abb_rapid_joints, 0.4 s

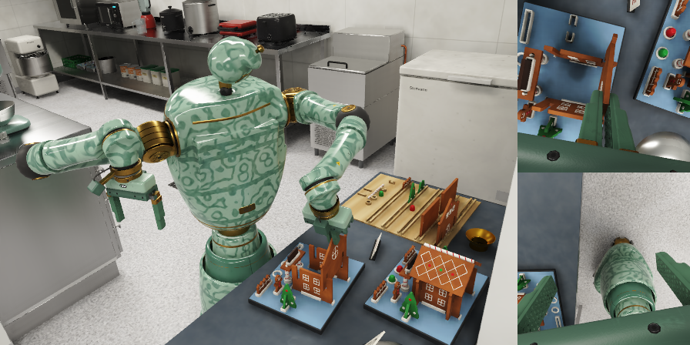R joints 152 80 -117 126 158 -131 144, 361 -361 322, 0 0 -100, -76 -65 0, 110. L joints 109 4 -104 64 147 -127 42, 540 71 198, -17 30 -94, 87 49 -1, 5. Torso joints 258. Base. Camera 1267 -449 871, -81 37 -47, 45 89 -9
T_ROB_R: MoveAbsJ [151.9,79.7,-116.7,126.1,158.4,-130.9,143.9], vmax, fine, tool0;
T_ROB_R: g_MoveTo 110.0;
T_ROB_L: MoveAbsJ [108.7,4.3,-103.9,64.2,147.1,-126.9,42.1], vmax, fine, tool0;
T_ROB_L: g_MoveTo 5.1;
Set_torso [258.1];
Set_base [0.0,0.0,0.0];

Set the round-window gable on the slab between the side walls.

T_ROB_L: MoveAbsJ [107.6,4.4,-103.9,64.7,145.7,-125.9,41.9], vmax, fine, tool0;
T_ROB_L: g_MoveTo 5.6;
Set_base [0.1,-0.1,0.0];
